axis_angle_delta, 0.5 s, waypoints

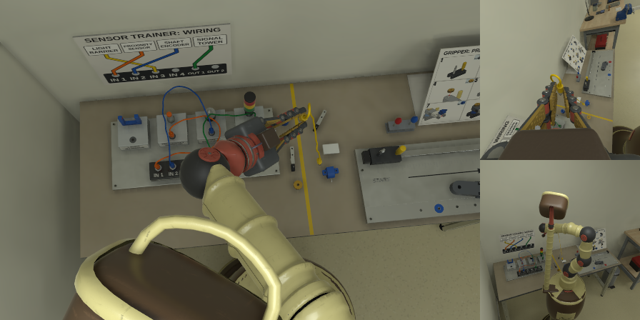R 416 131 617, 69 -42 -58, -67 -68 -30, 13. Camera 77 146 1485, 25 8 -96, 30 -95 0

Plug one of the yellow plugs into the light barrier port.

position: -11.7 6.7 -4.3; rotation: 0.03 0.95 -0.33 19.5; gripper: 0.0
